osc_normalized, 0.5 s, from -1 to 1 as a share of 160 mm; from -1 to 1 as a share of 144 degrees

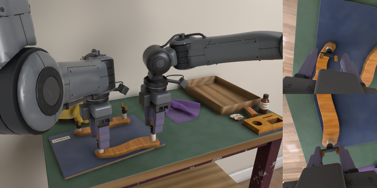R 287 -109 78, 2 2 -100, 100 3 2, 39. L 304 58 68, 0 0 -100, 100 4 0, 55. Base. Camera -294 221 480, 82 -41 -41, -44 -90 0

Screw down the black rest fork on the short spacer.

[-0.001, -0.005, -0.008, 0.000, 0.000, 0.000, 0.38, 0.004, 0.000, -0.013, 0.000, 0.000, 0.000, 0.30, 0.000, 0.000, 0.000]
